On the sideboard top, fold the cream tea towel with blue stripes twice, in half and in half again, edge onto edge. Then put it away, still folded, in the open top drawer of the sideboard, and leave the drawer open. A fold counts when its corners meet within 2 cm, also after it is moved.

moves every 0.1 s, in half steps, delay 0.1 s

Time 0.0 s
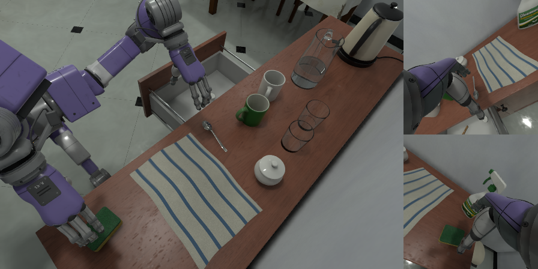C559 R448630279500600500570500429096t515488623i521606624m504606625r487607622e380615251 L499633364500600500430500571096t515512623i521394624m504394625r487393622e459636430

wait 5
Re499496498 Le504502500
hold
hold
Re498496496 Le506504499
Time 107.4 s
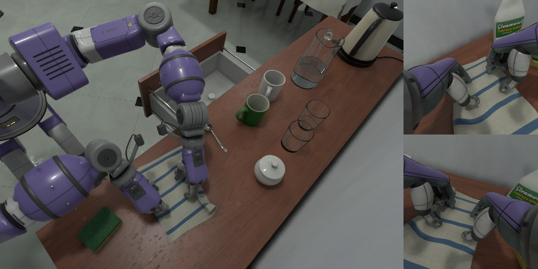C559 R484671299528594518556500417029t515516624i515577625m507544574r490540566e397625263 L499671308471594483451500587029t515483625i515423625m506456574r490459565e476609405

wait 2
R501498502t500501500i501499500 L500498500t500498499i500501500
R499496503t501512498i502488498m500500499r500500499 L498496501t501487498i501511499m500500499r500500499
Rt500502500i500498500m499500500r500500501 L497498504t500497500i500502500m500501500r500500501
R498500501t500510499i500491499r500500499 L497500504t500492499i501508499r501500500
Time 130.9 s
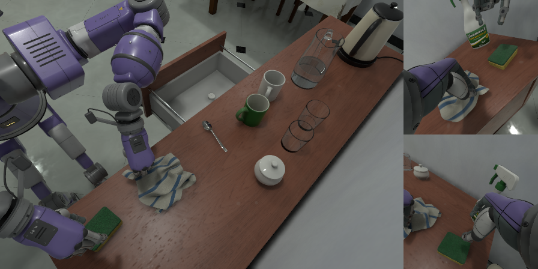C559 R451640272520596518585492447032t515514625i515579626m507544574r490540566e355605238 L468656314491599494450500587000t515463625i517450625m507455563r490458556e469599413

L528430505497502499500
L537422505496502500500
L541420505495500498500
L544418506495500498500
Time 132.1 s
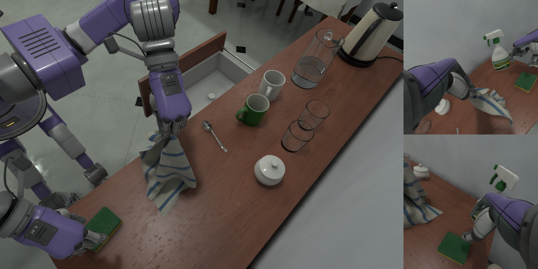C559 R451640272520596518585492447032t515514625i515579626m507544574r490540566e355605237 L489607317493599485453510588000t515463625i517450625m507455563r490457556e465589413

L522420504
L521426505497500499500
L518436504497500499500
L510460501
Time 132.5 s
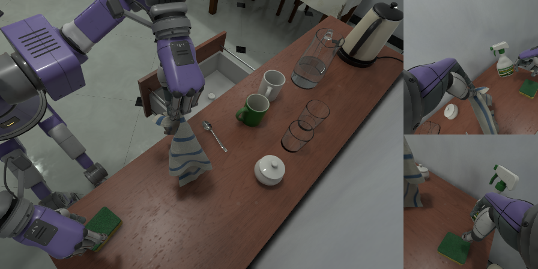C559 R451640272520596518585492447032t515514625i515579626m507544574r490540566e355605238 L494591318493598482454513588000t515463625i517450625m507455563r490457556e463582408

hold
hold
hold
L500500500
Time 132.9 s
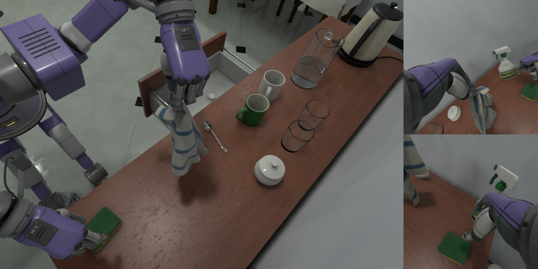C559 R451640272520596518585492447032t515514625i515579626m507544574r490540566e355605238 L495588318494598482454513588000t515463625i517450625m507455563r490457556e463582407

hold
hold
hold
hold
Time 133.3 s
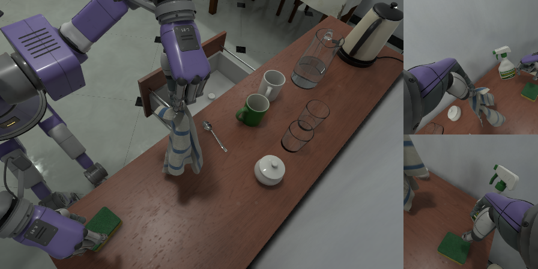C559 R451640272520596518585492447032t515514625i515579626m507544574r490540566e355605237 L495587318494598482454514588000t515463625i517450625m507455563r490457556e463581407

hold
hold
hold
hold
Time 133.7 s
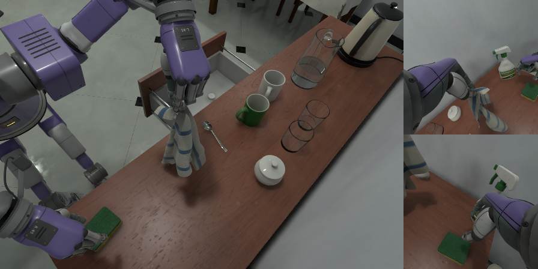C559 R451640272520596518585492447032t515514625i515579626m507544574r490540566e355605237 L495587318494598482454514588000t515463625i517450625m507455563r490457556e463581407

hold
hold
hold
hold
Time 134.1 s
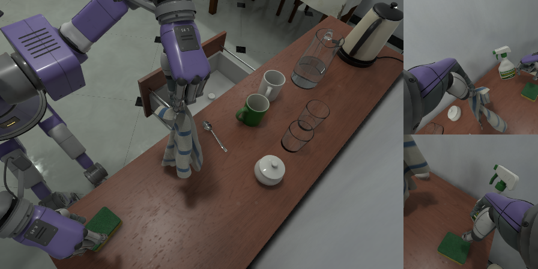C559 R451640272520596518585492447032t515514625i515579626m507544574r490540566e355605237 L495587318494598482454514588000t515463625i517450625m507455563r490457556e463581407

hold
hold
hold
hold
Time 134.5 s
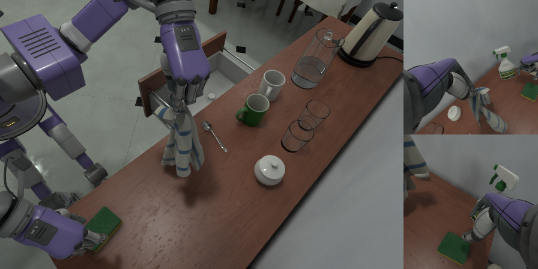C559 R451640272520596518585492447032t515514625i515579626m507544574r490540566e355605237 L495587318494598482454514588000t515463625i517450625m507455563r490457556e463581407

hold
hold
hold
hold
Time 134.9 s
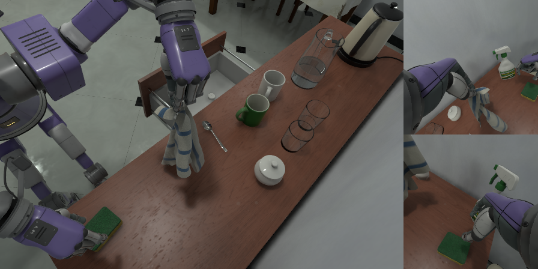C559 R451640272520596518585492447032t515514625i515579626m507544574r490540566e355605237 L495587318494598482454514588000t515463625i517450625m507455563r490457556e463581407

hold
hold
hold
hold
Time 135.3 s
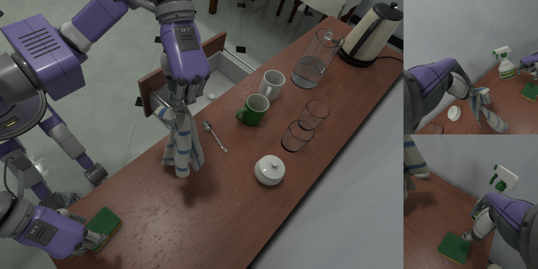C559 R451640272520596518585492447032t515514625i515579626m507544574r490540566e355605237 L495587318494598482454514588000t515463625i517450625m507455563r490457556e463581407

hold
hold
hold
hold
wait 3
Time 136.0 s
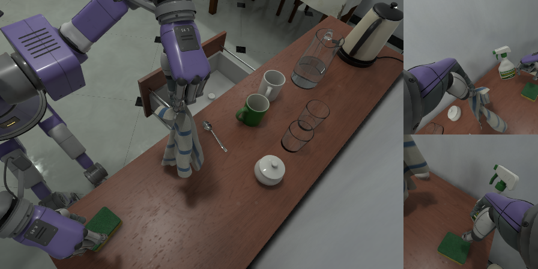C559 R451640272520596518585492447032t515514625i515579626m507544574r490540566e355605237 L495587318494598482454514588000t515463625i517450625m507455563r490457556e463581407

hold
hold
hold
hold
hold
